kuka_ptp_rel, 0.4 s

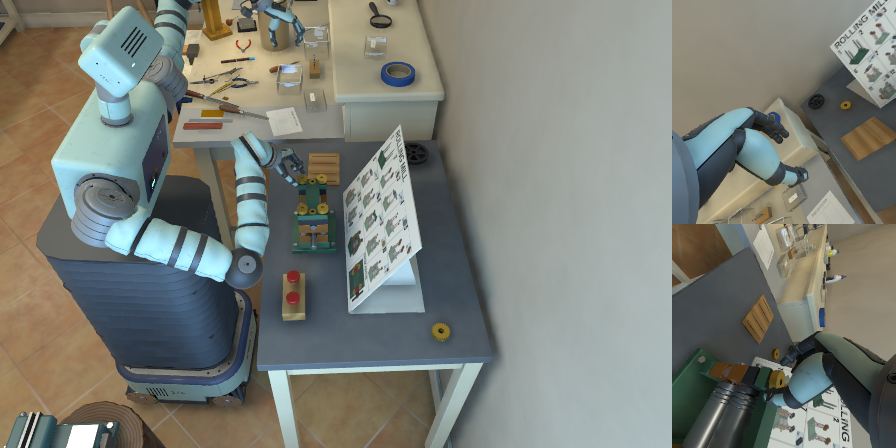R joints 69 20 -52 117 64 -105 37, 446 82 166, 51 -13 -85, 25 97 0, 25, tips 12 13 104, 13 64 105, 5 36 62. L joints 114 118 -70 123 128 -100 74, 397 393 382, 0 0 -100, -98 -18 0, 48, tips 13 -9 104, 17 -69 106, 4 -70 105. Torso joints 204. Base. Camera 585 -910 1113, -3 66 -75, 100 4 0

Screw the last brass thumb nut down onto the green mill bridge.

R: PTP_REL {A1 -0.58, A2 1.73, A3 0.75, A4 -0.03, A5 0.65, A6 4.90, A7 -6.65}
R: GRIP(23.3)
R: SET_thumb({thumb_x 2.2, thumb_y 3.1, thumb_z 0.3})
R: SET_index({index_x 0.3, index_y -1.6, index_z 0.1})
L: PTP_REL {A1 0.01, A2 -0.08, A3 0.03, A4 0.01, A5 0.01, A6 -0.07, A7 0.11}
L: GRIP(48.5)
